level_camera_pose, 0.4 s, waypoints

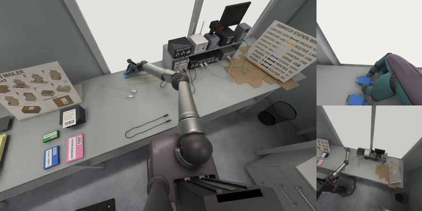R -271 738 745, -66 74 -13, -20 0 98, 7, tips 16 32 124, 15 63 125, 7 45 63, -10 43 56, -22 42 51. Base. Head -6 61. Camera 752, 0 87 49, 100 0 0
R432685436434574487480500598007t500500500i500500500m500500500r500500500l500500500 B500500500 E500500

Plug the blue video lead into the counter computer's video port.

R432679436433573487481501598000t501510497i501490497
